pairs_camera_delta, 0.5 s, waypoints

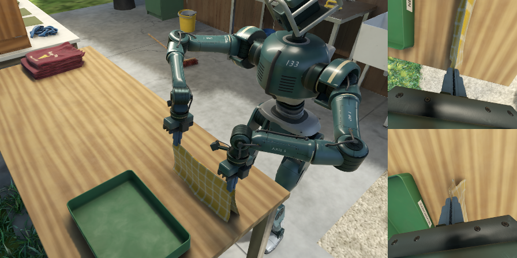R -67 52 1161, -9 82 57, 77 -31 57, 2. L 125 196 983, -8 82 57, 77 -31 56, 2. Base. Camera 926, 0 -78 -62

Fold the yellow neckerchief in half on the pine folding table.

R: position x=-30 y=+15 z=-54 rotation rx=-3.7 ry=-2.7 rz=+3.4 grip=-2 | L: position x=-30 y=+15 z=-54 rotation rx=-3.7 ry=-2.7 rz=+3.4 grip=-2 | base forward=+0 left=+0 turn_left=+0.0
